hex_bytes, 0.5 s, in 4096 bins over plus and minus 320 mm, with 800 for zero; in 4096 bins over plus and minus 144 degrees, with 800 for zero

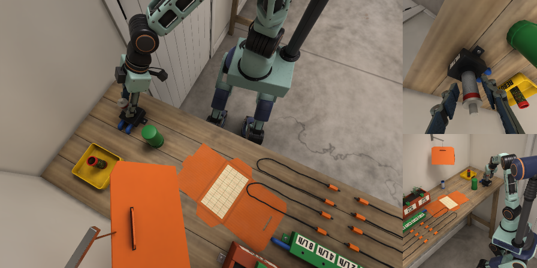R -277 582 324, -46 86 -21, 43 0 -90, 50. Base. Camera 668, -3 94 34, 100 3 0

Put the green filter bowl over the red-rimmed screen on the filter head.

7538766057C68357936C0800800800
